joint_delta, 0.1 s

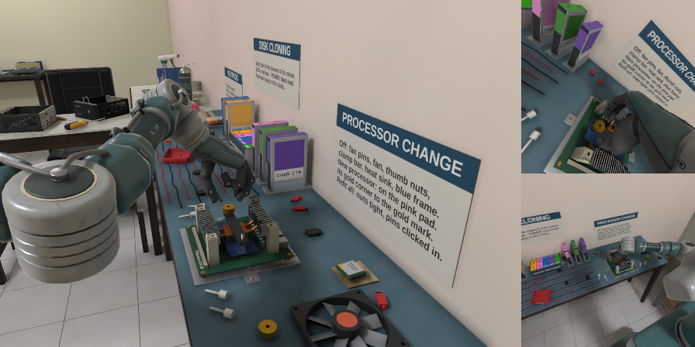R joints 75 44 -75 113 47 -85 69, 561 -98 93, 0 0 -100, 100 -5 0, 35, tips 15 22 125, 24 72 126, 6 72 125, -10 40 66, -21 39 59. Torso joints 607. Base. Camera 371 -773 429, 34 86 -38, 93 -37 -1

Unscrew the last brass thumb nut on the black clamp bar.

R481500492497479516505499t500500500i500500500m500501500r500500500l501500499 B500500500
